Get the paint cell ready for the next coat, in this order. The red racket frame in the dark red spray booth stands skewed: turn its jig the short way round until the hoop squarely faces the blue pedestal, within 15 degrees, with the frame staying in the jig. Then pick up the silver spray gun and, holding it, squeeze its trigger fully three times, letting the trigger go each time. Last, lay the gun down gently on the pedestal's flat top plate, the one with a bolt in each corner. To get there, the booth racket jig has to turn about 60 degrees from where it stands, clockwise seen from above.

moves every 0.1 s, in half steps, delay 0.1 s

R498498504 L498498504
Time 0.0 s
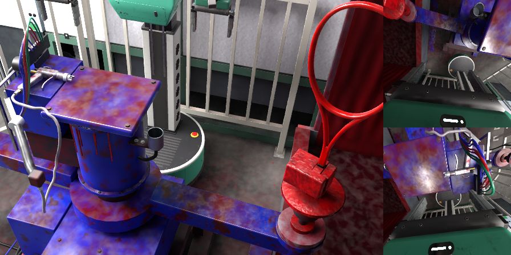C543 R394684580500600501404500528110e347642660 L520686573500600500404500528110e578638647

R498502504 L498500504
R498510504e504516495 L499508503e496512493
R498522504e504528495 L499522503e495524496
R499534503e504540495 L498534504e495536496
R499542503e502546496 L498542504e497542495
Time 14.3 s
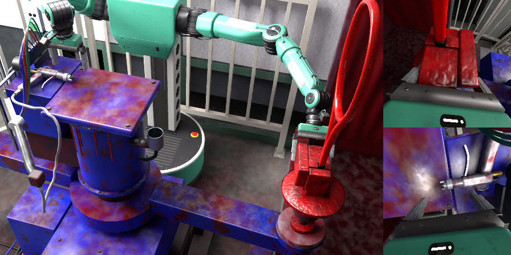C543 R394729580500600501404500528110e347687660 L607769502487568428402504521110e590726632

L500480522
L504464538
L507446558
L506432573
L493424579502502503500
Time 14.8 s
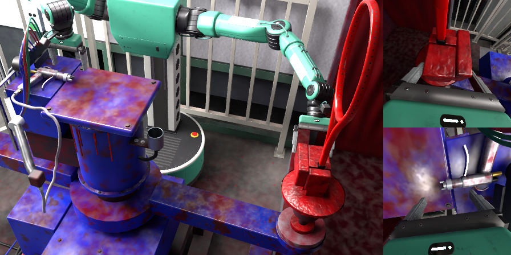C543 R394729580500600501404500528110e346687660 L609761511487569428402503522110e598724644

L476426579504502507500
R498500501 L450434569507502510500
L427442563510504515500
L411448557514504517500
R497498502500502500460 L405454552514504517500
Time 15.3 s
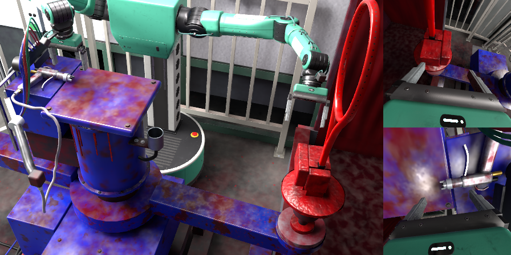C543 R394729580500600501404500528110e346687660 L595743531478572434403491524110e605729657

R495496503498510501460 L402454551512504518500
R492492503496522505460 L400454552513506520500
R492490503494530506467 L402454551513506520500
R492490503496534508500 L402454551513504520500
R489490502496536508500 L401454549513504520500
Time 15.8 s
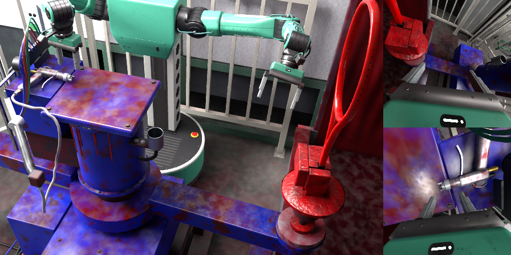C543 R392728580496600499410497544056e348685661 L572732542465574442407474525110e606728659

R488490501496536508500 L399454551512506518500
R489490502496536508500e519484504 L399454551512506518500
R489490502496536508500e521484503 L402454551513506520500
R492488503494536506500e518486502 L401458549514506522500
R491488501494536506500 L394462549514506522500
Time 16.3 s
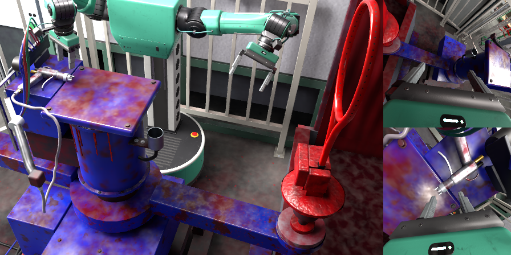C543 R390726580488599498431493572056e352680663 L546720556450573453414456524110e604722658

R489490502496536508500 L392470548516506523500
R489492502497536507500 L391478546517506525500
R491490504496536508500 L389486543518506527500e487478484
R491490504496534508500 L388490541518506527500e486482478
R489490502496536508500 L385494541519506528500
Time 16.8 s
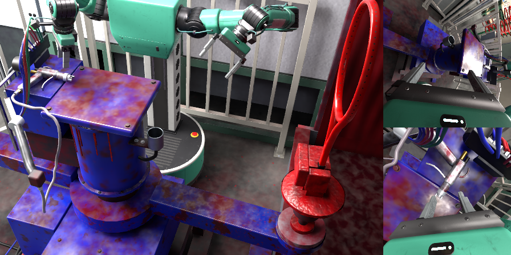C543 R388723580480598499462493592056e356677663 L515715568431565468428433519110e602716656

R488492503494536506500 L385494541519508528460
R486496504494536506500 L389494538519508528460
R482498505496536508500 L385494541519506528460
R479502504497536507500e517496496 L388496541519506528477
R479504504496536508500 L388496541519506528500
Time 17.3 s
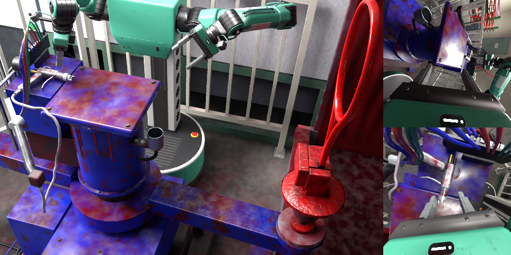C543 R384722580474597503493495600056e359675663 L487714578417552482446417510064e597709650

R479506504496532508500 L395494537516506528500e474500455
R477508506497532507500 L398494534515506526500e475516445
R479508504496528505500 L413496529516504523500e476522446
R483506504496524505500 L424496527513504520500e474514455
R486502504498518504500 L439494524511504517500e477506465
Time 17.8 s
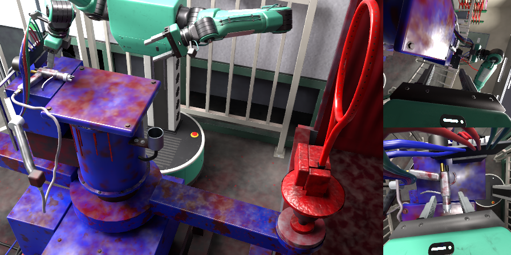C543 R379725580470595508523499597056e361675663 L462713586406534493466406498064e590711639

R489502505498514504500 L453494519508502512500
R493500504498508501500 L473496511503502508500
hold
hold
hold
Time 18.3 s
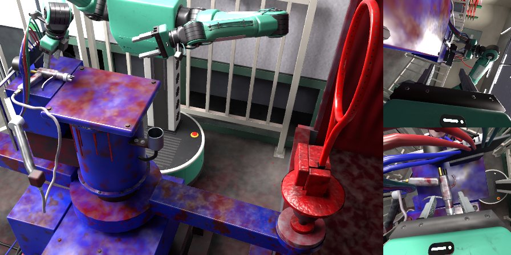C543 R377725580469595510531500595056e361675663 L454712589404527496473404494064e588711636

L498500504
hold
R496498505 L498498504
hold
hold
R498498504
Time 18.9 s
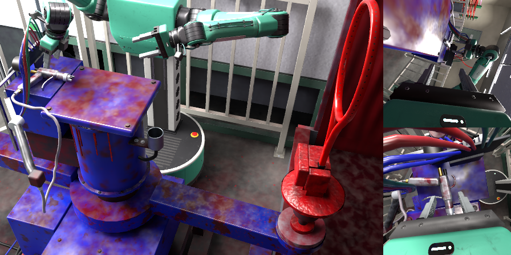C543 R377725581469595510531500595056e361675663 L454713589404527496473404494064e588711636

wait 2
R494518506501500502500
R490536507
R486546507501500502500
R484546508501500502500
R486540507501500502500
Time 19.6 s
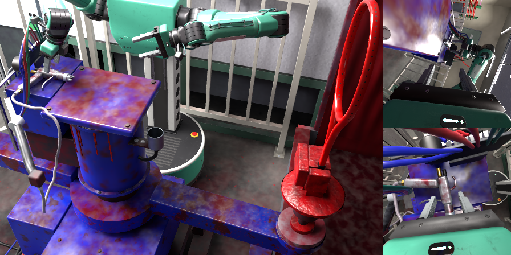C543 R375733581468594511531499595056e357677663 L454713589404527496473404494064e588711636

R487532506e494508494
R490526507
R492518506500502500484
R497510499500506500500
R503504493499508498500
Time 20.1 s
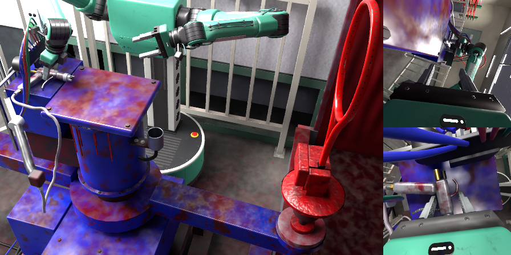C543 R372741582467594512532499595048e356678662 L454713589404527496473404494064e588711636

hold
R500498500500502500500
hold
R498498504500500500460
R499498503
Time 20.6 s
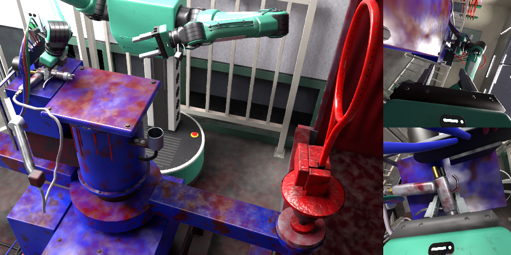C543 R373741581468594513535499594040e357679661 L454713589404527496473404494064e588711636

R499498503
hold
hold
hold
hold
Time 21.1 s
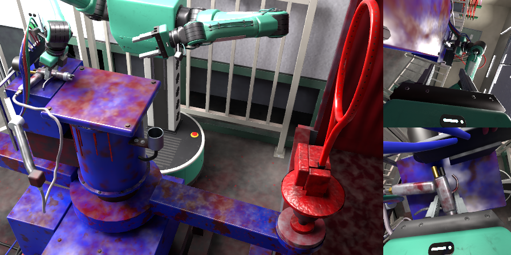C543 R373741581468594513535499594033e357679661 L454713589404527496473404494064e588711636

hold
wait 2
R499486506500504500500
R502476506500508500500
R507478510498516501500
R513486513498526501500
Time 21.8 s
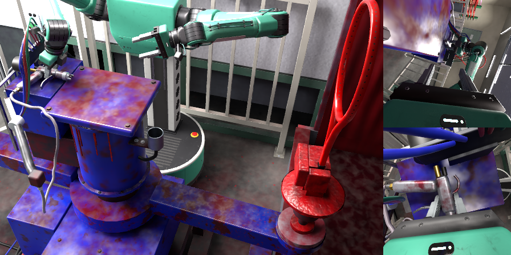C543 R374739581469594514539499592033e357678661 L454713589404527496473404494064e588711636

R516490513499530503500
R517494511499532503500
R519494507498532501500
R522494504497532499500e523504484
R527494501498532501500e529504483
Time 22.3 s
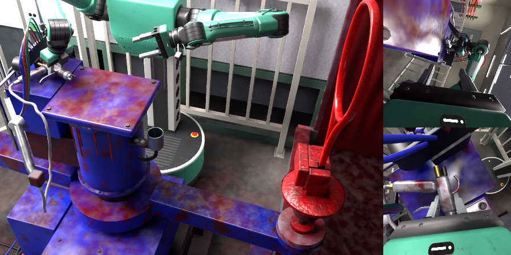C543 R379738583474594523564499577033e362679659 L454713589404527496473404494064e588711636

R531492499498532501500e532508479
R534492494498532501500e534514475
R538492489498534501500e539518472
R543492486499534503500e544520468
R548492482501532502500e548526468
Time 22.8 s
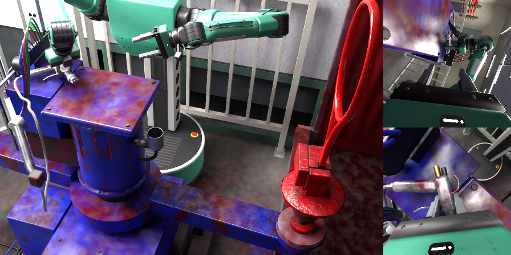C543 R388737580482594530585499553033e370681653 L454713589404527496473404494064e588711636

R559488477500532500500e558534461
R570484475499530498500e558546457
R579474488501526494500e548542463
R584468507504520488500e541528475
R584464521504516485500e534512489
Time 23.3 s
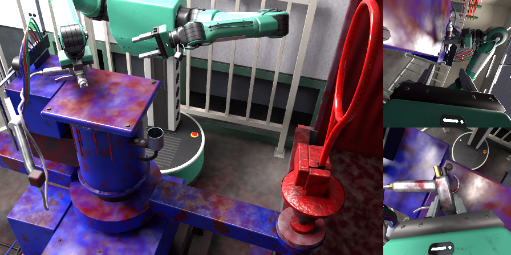C543 R408733574495594534596495529033e382689645 L454713589404527496473404494064e588711636

R588460530505516482500e530504494
R587460533507514481500e527502497
R579462529506512484500e526506495
R570466525506512487500e523506494 L499498503
R560470522504508488500e522504497
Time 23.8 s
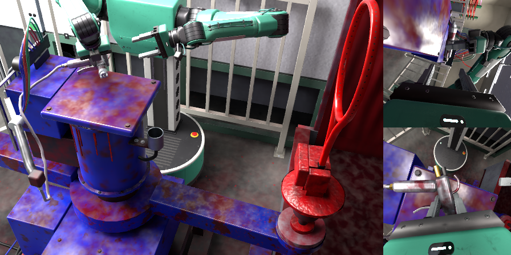C543 R427725579512593536596481519033e387687646 L454713589404527496473404494064e588711636

R551474522505508489500e521504496
R541478521504510492500e517506496
R517486515e506508494 L503496508
R497494509e497512492
R484500506e490512492
